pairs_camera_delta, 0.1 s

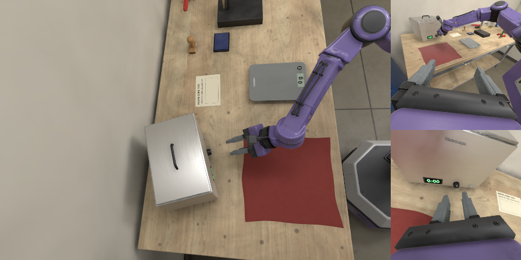R 127 57 872, -69 24 68, -32 -95 1, 31. L 665 183 537, -66 -38 64, 64 -73 23, 94. Camera 937, -19 -35 -92

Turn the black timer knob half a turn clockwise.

R: position x=-11 y=+4 z=+12 rotation rx=+0.7 ry=+0.7 rz=+2.5 | L: position x=+0 y=-1 z=+0 rotation rx=+0.0 ry=+0.0 rz=+0.1
